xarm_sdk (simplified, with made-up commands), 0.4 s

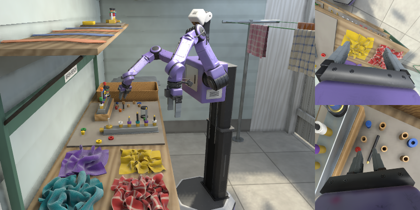R 529 -424 113, 18 -45 -87, -93 -37 0, 28. L 405 426 291, 0 0 -100, 0 100 0, 94. Base. Camera 823 1552 749, -27 -90 -33, -96 28 0
right.set_servo_cartesian([529.1, -424.1, 113.2, -180.0, -29.2, -68.5])
right.set_gripper_position(253)
left.set_servo_cartesian([404.7, 425.6, 290.9, 179.9, 0.0, 179.9])
left.set_gripper_position(850)
base.move(0.0, 0.0, 0.0)

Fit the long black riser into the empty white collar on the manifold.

right.set_servo_cartesian([527.5, -421.5, 91.1, -180.2, -37.8, -84.8])
